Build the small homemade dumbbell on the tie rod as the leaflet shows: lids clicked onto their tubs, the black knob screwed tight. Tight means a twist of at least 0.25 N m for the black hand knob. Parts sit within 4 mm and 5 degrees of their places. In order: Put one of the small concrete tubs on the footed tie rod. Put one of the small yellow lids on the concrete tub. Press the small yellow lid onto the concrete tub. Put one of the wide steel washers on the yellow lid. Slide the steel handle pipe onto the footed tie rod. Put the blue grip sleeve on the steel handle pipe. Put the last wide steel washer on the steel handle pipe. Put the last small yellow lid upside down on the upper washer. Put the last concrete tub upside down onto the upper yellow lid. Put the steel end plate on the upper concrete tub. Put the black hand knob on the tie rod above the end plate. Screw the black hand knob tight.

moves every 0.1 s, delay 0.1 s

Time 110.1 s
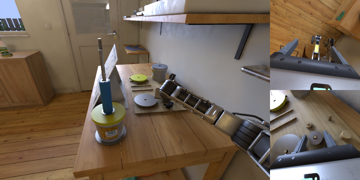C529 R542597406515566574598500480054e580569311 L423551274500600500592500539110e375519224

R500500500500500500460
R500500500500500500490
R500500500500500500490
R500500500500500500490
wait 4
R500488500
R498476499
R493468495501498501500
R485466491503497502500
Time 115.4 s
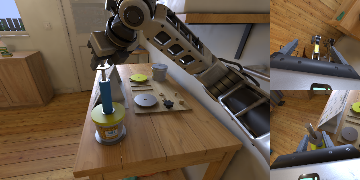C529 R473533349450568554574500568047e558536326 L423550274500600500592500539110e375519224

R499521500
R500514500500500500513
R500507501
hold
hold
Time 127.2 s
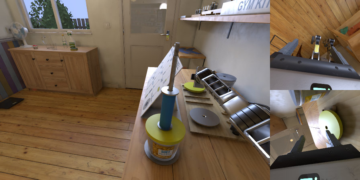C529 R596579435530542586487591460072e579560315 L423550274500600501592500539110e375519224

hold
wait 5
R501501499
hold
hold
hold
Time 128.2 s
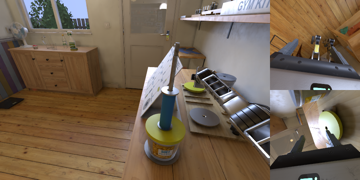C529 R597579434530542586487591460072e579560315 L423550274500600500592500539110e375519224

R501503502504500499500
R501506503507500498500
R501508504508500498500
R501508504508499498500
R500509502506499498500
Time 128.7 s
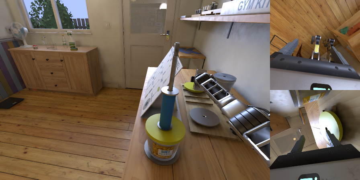C529 R597581435531535589489594467072e579562315 L423550274500600500592500539110e375519224

R500510501
R502506501
R507504501
R510504502
R510504502
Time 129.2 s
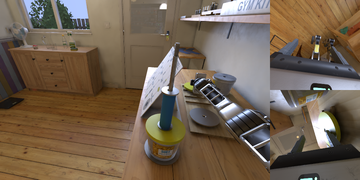C529 R598584437530529591491596473071e577564315 L423551274500600501592499539110e375519224

R509504501
R508503501
R506499501
R503495499
R500491494498500501500
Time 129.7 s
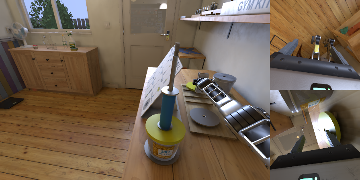C529 R602584437530529591491596473072e576561316 L423551274500600501592500539110e375519224

R496491488497500501500
R494495483495500502500
R493499480493500502500
R493504481493500502500
R494508485494500502500
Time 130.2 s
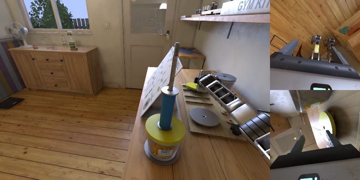C529 R600581430530536588488593466072e586564310 L423550274500600500592500539110e375519224

R497511491
R499511495498500501500
hold
R500502499
hold
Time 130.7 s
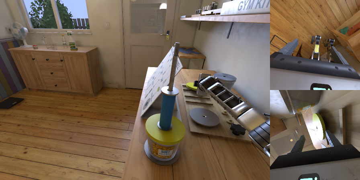C529 R598585426529542586486591460072e589566307 L423550274500600500592500539110e375519224

R500500500
hold
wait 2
R500505505
R501510510500500499500
R501510512
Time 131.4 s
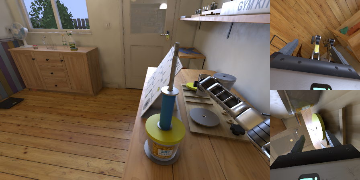C529 R598587427529542586486591460072e588566307 L423550274500600501592500539110e375519224

R502507511
R503504510
R503502508
R501499504502500500500
R500496501505500499500
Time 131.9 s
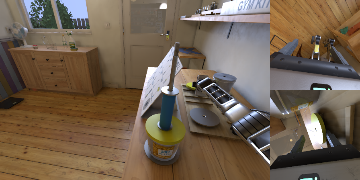C529 R599590432529542586487591460072e581564313 L423550274500600501592500539110e375519224

R500495499506500498500
R500496499505500498500
R500497499503500499500
hold
hold
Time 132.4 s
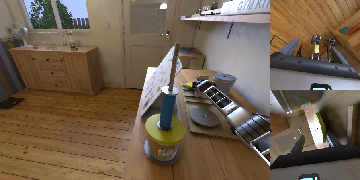C529 R599588432530534589489594467072e582566311 L423550274500600500592500539110e375519224

R501501500500500500460
R501501500500500500460
R500500500500500500460
R499500500500500500467
hold
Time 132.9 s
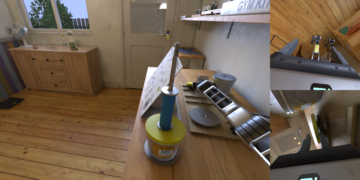C529 R599588432530534589489594468015e583566311 L423550274500600500592500539110e375519224

R500500500
hold
hold
R499491495
R497481489
R493471481502502503500
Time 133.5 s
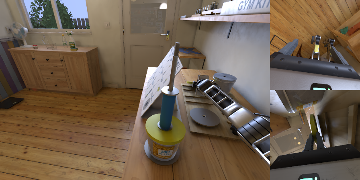C529 R599585430530534589489594468011e584566310 L423550274500600500592500539110e375519224

R490466475504504507500
R488466468506506513500
R486468463508508519500
R484470461510510522500
R484471461510510522500
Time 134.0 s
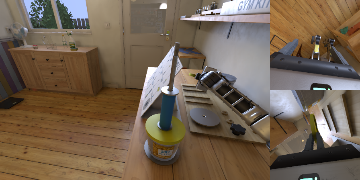C529 R592568414532532589465592480011e596567300 L423550274500600500592500539110e375519224

R485471461511510522500
R485471461511510523500
R484472460511510523500
R485471460511510523500
R485471461511510523500
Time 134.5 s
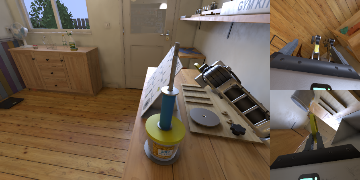C529 R583553392535528589430571506011e599573292 L423550274500600500592500539110e375519224

R485472462511509522500
R486475465511508520500
R489478470510507517500
R492484478507505513500
R495490487504503508500
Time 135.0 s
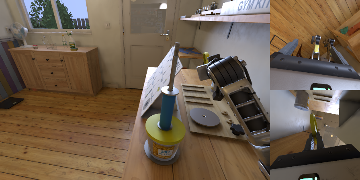C529 R576539374539524589412539528011e591581293 L423550274500600500592500539110e375519224

R498495494502502504500
hold
hold
hold
B496500495
B484500482
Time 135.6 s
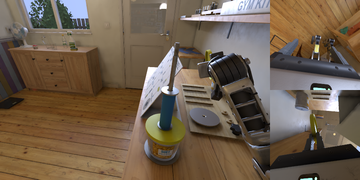C529 R575537371539524589411533531011e588581295 L423550274500600500592500539110e375519224

B468501464
R502499497 L502499498 B454502450
R502499497 L502499499 B448503443
B451502445
B460502455
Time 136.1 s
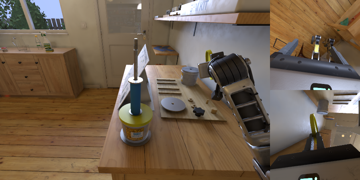C529 R576538371539524589411533531011e586581299 L423550274500600500592500539110e374519224

B475501471
R498500502
R497501503 L498501501
hold
hold
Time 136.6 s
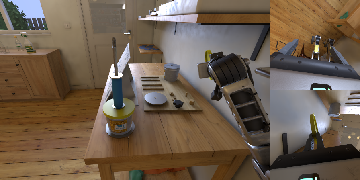C529 R575538371539524589411533531011e589581294 L423551274500600500592500540110e376519224

R501499499
hold
hold
R491498496502500503500
R481496491503500507500
R468493485505500511500
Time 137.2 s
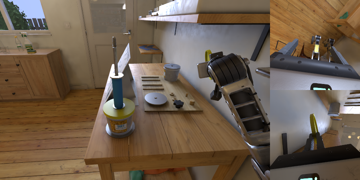C529 R574537371539523589410531531011e587582295 L423550274500600501592500539110e375519224

R459492482506499514500
R453490480507499517500
R451487480508499520500
R452485480509499522500
R454483479509499523500e437500513
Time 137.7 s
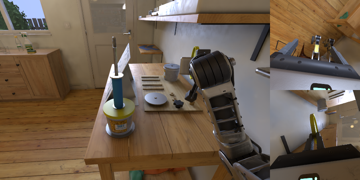C529 R552532361531522592405501532011e569583305 L423550274500600500592500539110e375519224

R456481479509499525500e422502505
R457479479509499527500e415499495
R461477479508499528500e416493486
R464475479508498529500e419487478
R466474479508498530500e430483475
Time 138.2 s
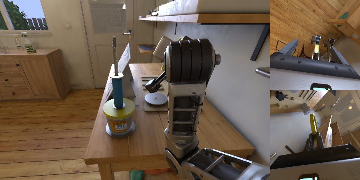C529 R529522350519519596416452526011e529582306 L423550274500600500592500540110e375519224

R467473479507499531500
R468473479506498532500
R468474479505497532500e471476491
R467474480504497531500e484476502
R467476483504497530500e489479504
